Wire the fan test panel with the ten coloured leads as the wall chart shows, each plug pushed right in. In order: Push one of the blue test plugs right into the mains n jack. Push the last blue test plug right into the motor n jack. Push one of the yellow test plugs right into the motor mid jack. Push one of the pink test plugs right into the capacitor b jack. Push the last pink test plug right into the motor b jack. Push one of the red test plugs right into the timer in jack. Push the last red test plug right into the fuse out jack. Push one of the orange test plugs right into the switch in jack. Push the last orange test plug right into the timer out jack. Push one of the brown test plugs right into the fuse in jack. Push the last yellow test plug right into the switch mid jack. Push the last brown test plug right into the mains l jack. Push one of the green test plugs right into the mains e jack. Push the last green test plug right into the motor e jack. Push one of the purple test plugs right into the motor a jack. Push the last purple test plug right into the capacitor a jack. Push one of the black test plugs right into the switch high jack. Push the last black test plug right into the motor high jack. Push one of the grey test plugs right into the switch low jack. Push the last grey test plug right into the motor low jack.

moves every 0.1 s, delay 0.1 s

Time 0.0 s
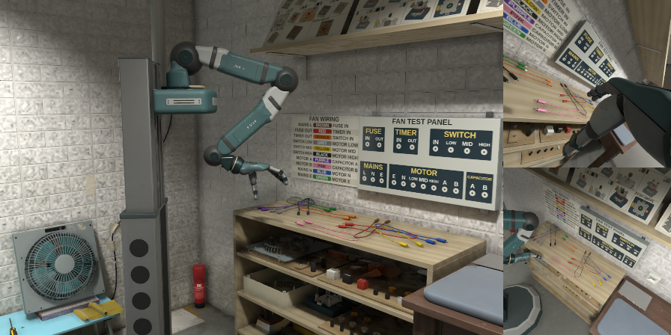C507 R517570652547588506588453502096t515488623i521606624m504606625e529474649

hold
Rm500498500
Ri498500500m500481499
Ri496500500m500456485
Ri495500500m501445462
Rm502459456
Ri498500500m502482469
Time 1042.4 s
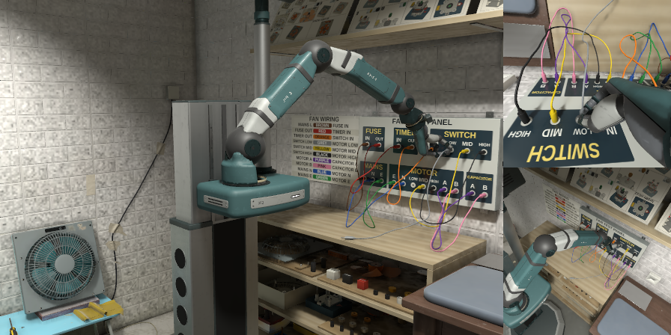C507 R667535634596525509474592529000t518536624i517556626m507545563e549460594

hold
hold
hold
hold
R503498502t500528488i505471485
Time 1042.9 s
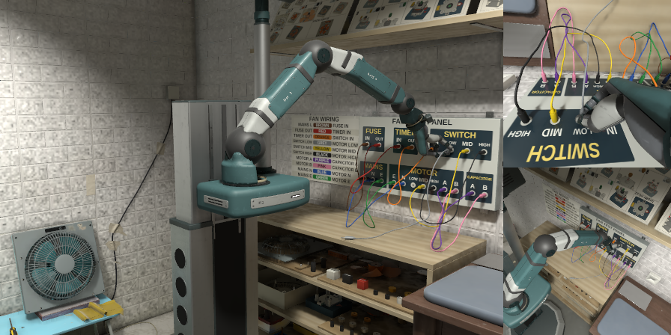C507 R667535634596525509474592529000t518536624i517556626m507545563e549460594

R499499498501501499500t499516494i503484493m500499504
R499499499501501499500t498502499i500500498
R497499499t498496500i499506499m500499509
R490498497t498491500i497511499m500499509
R481496494t498490500i497511500m499500508
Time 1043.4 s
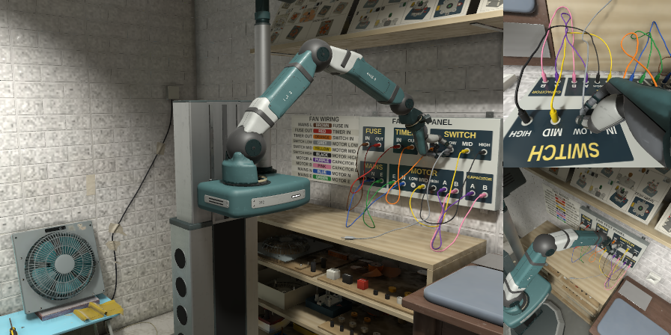C507 R666535633597523509475592530002t516534624i517559625m507543568e548459593

R471494489t499494500i498506500m499501505
R464492485501501501500t500499500i500500501
R461485482504505503500m500500499
R462479481507510505500i500498500
R465482484509512507500
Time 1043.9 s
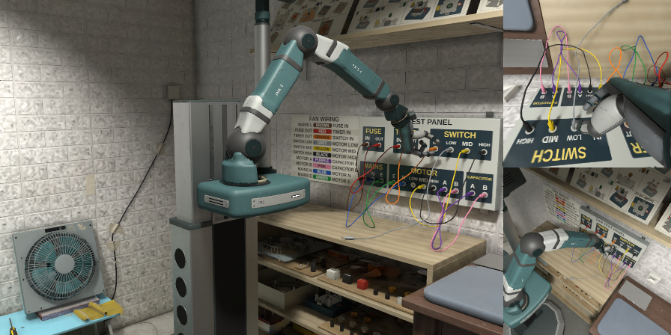C507 R651530627597524507475591533014t515527624i515567626m506544576e534450588

R468488489510513508500m500500499
R471495495510513508500
R473500500511513507500
R474504503511513507500
R475507504511512507500
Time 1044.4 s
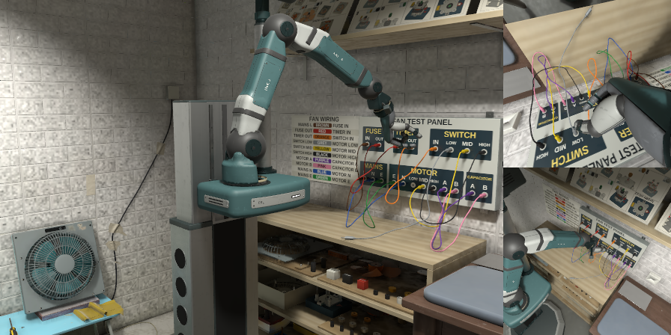C507 R633526622592537490474580555012t515527624i515566625m506543574e520443583

R475509506511512507500
R475510507511513507500
R475509507511513507500
R475510507511513508500
R476511508510513508500
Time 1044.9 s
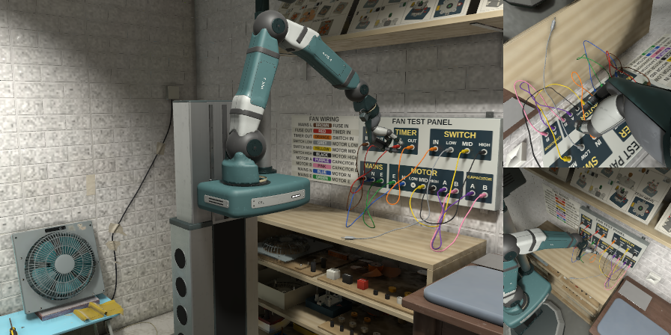C507 R619531624583551478481563575012t515527624i515566625m506543574e514441582

R476512509510512507500
R475514509510512507500
R473517510511513507500
R472523512511512507500
R471528514511512507500
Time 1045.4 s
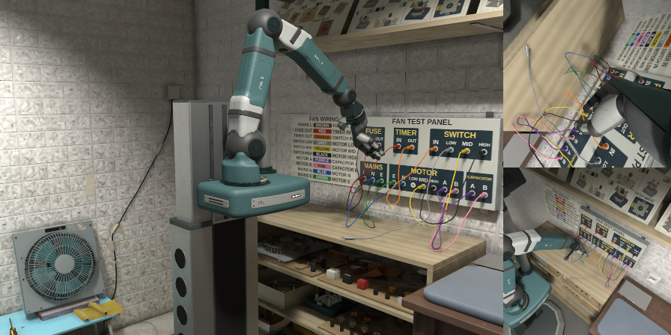C507 R605539628569567471494545589012t515527624i515566625m506543574e510441581

R470532516511511507500
R470534517512510506500
R470536517512510506500
R469537517512510507500
R469536518511510507500
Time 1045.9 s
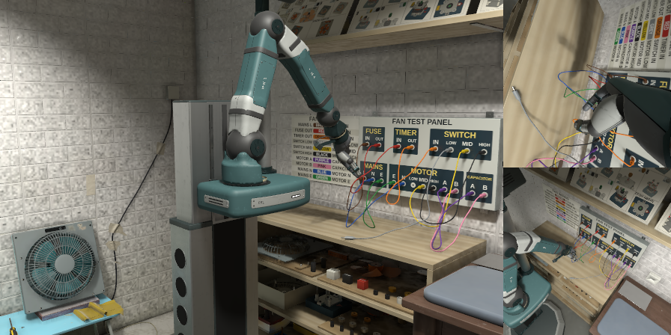C507 R589557636554580474510525596012t515527624i515566625m506543574e513442585

R470536518511509508500
R471535517511509508500
R472533516510508507500
R476527513509507506500
R482520510506505505500
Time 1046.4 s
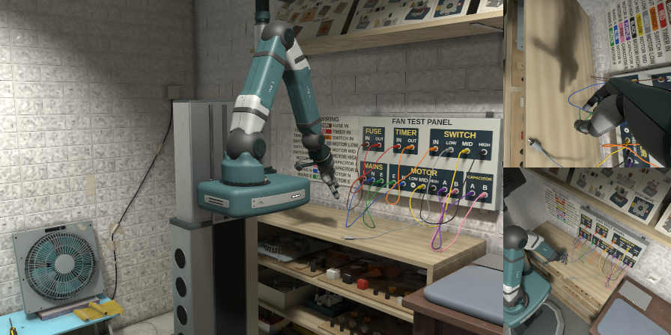C507 R574576645538591483525508597012t515527624i515566625m506543574e521446597

R490510506503502503500
hold
hold
R499500500
B501500500
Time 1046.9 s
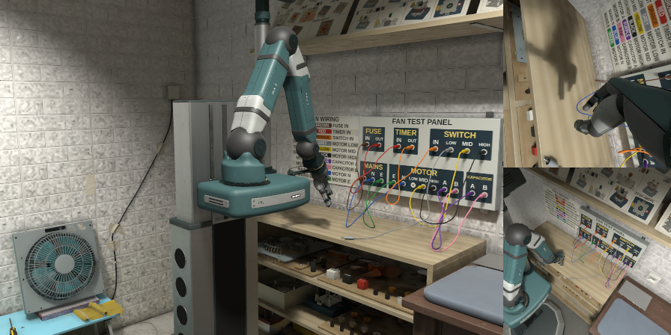C507 R569582647533593486529504596012t515527624i515566625m506543574e524449602

B509500500
B524500501
B539500501
B549500501
B552500502
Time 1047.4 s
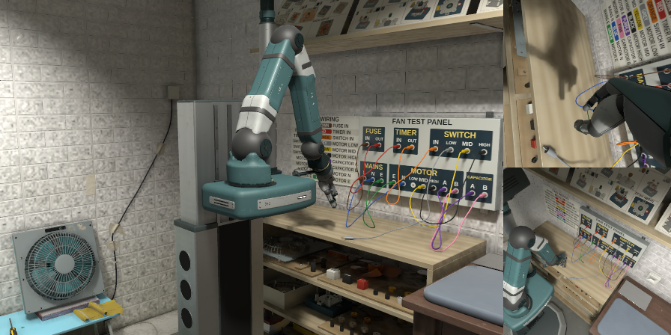C507 R574582640533593486529504596012t515527624i515566625m506543574e530449595

B547500502
B536500501
B521500501
hold
hold
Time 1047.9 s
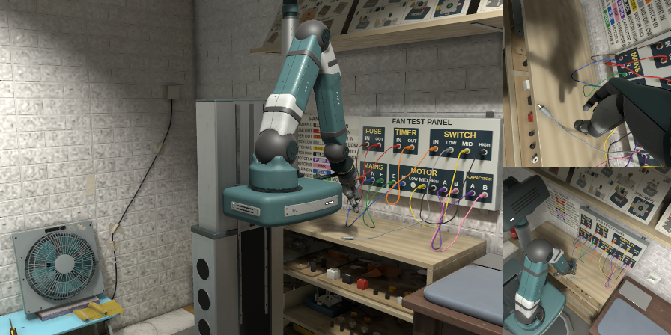C507 R589582624533593487528504596012t515527624i515566625m506543574e543449578

hold
hold
hold
hold
hold
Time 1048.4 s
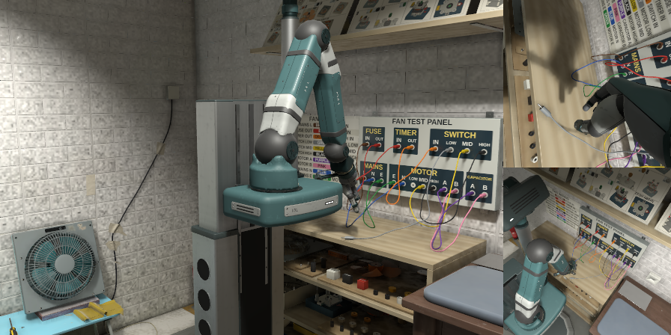C507 R588582624533593486528504596012t515527624i515566625m506543574e543449578

hold
R502510499501501500500
R503522499501502500500
R505530500502503500500
R506533499503503500500
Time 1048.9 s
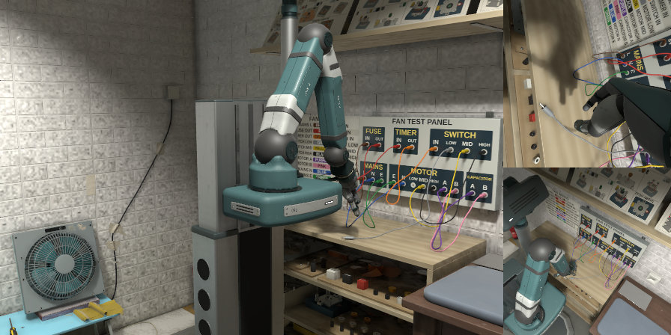C507 R589587624533593487529503596012t515527624i515566625m506543574e547452582

R505529499502503499500
R503521499
R501510499501501500500
R500503500
hold
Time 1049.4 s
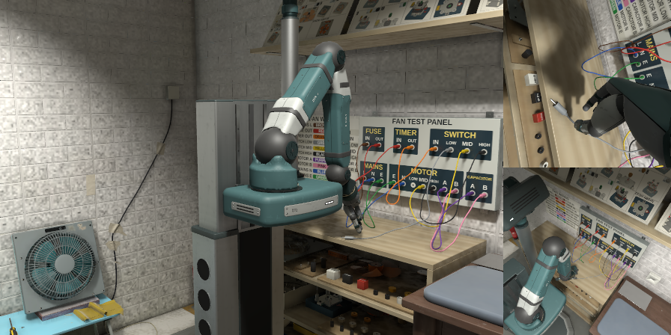C507 R591599624533594488533500594012t515527624i515566625m506543574e557462591

hold
R495503503500498500500
R491506506500497500500
R489509508500496500500
R489511507500496500500
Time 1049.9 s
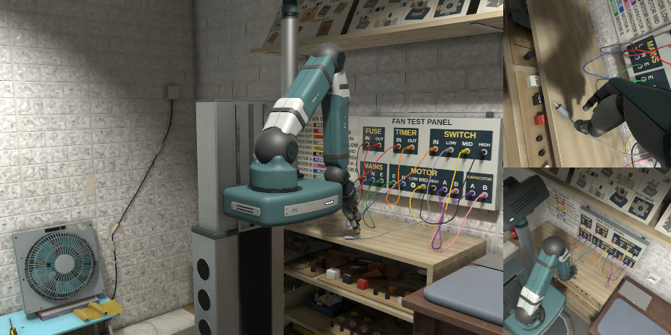C507 R589601625533594489531500595012t515527624i515566625m506543574e557463593

R486512499
R485511491500499500500
R489507491
hold
hold
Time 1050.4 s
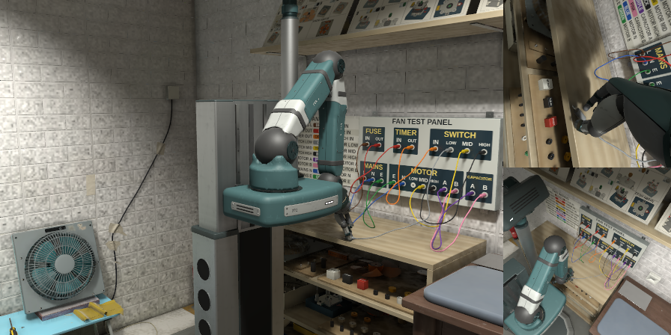C507 R583606624534594490528500596012t515527624i515566625m506543574e558467597

hold
Rt500504500i500495500
hold
R500501500
Rt500503501i501494500
Rt500503501i501494500
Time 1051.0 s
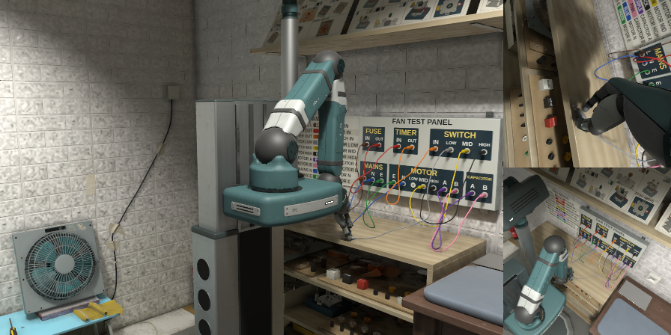C507 R583606624534594491528500596007t515531624i515564626m506543574e558467597

Rt500504500i501493499
Rt500506499i501491499
Rt500506500
Rt500501499i500497499
Rt501504498i501494497m500500499
